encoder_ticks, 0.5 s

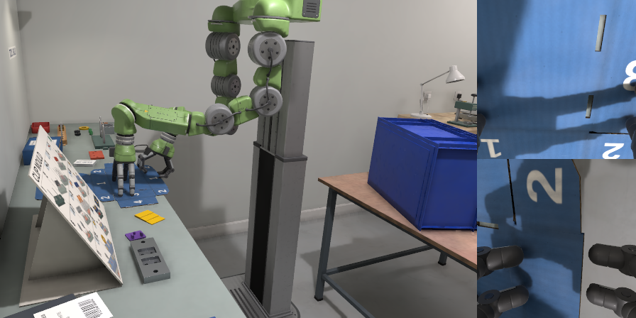R joints -30 -11 -3 123 21 -103 -121, 415 -64 -7, 43 2 -90, -90 -3 -43, 48, tips 18 -32 131, 18 32 130, -18 32 130, -18 -32 131. L joints -16 -3 57 45 37 -116 -35, 538 77 16, 8 0 -100, -3 100 0, 126, tips 18 75 146, 18 -75 146, -18 -74 147, -18 74 147. Torso joints 826. Base. Camera 683 1350 505, -40 -87 -29, -92 40 5
1710,1922,2010,3448,2286,871,666,48,18,-32,131,18,32,130,-18,32,130,-18,-32,131,1872,2012,2698,2556,2469,733,1653,126,18,75,146,18,-75,146,-18,-74,147,-18,74,147,826,0,0,2048

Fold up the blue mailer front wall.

1744,1973,2037,3419,2362,769,676,48,18,-32,131,18,32,130,-18,32,130,-18,-32,130,1871,2010,2681,2561,2455,758,1640,119,18,67,149,18,-69,148,-18,-74,147,-18,74,147,826,0,0,2048
